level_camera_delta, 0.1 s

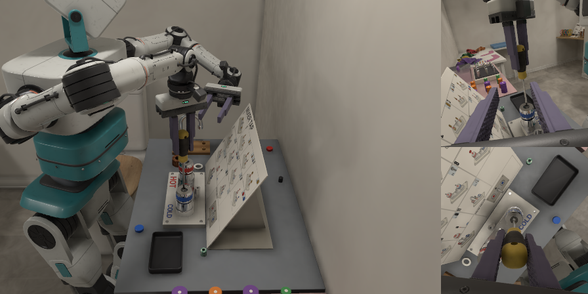R -89 581 916, 0 100 0, -87 0 -49, 32. L -16 573 1092, -29 13 -95, -96 0 29, 52. Base. Camera 840, 2 53 85, 100 -3 0

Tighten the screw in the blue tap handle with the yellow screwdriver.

R501500501500443500468 L500500500500500500500 B500500500
